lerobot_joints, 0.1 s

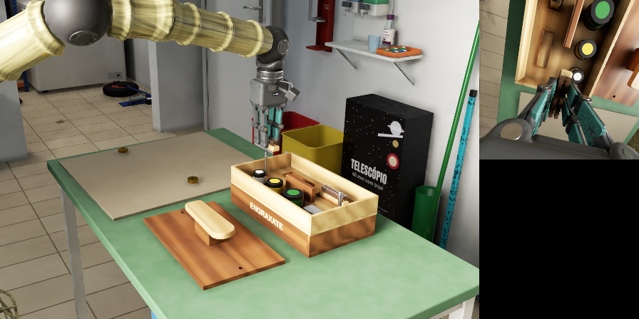R joints 126 34 38 73 -52 -75 -78, 891 -369 167, -2 0 -100, -99 -12 2, 21. Torso joints 526. Camera 291 -1533 633, 38 85 -37, 91 -41 0
{"j1.pos": 125.9, "j2.pos": 34.4, "j3.pos": 37.9, "j4.pos": 73.0, "j5.pos": -51.7, "j6.pos": -75.2, "j7.pos": -77.7, "grip.pos": 19, "t1.pos": 526.3}

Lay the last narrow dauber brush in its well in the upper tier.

{"j1.pos": 122.1, "j2.pos": 32.7, "j3.pos": 38.2, "j4.pos": 63.5, "j5.pos": -50.7, "j6.pos": -77.2, "j7.pos": -83.7, "grip.pos": 10, "t1.pos": 526.3}
